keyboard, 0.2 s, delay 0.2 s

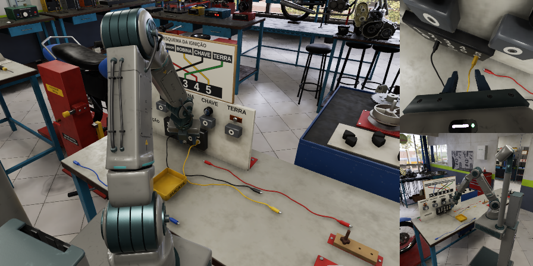R -55 605 894, 7 91 41, 99 -1 -15, 40. Base. Camera 714, -1 54 84, 100 1 0

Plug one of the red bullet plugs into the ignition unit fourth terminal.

> d15 f15 s17 i1 q6
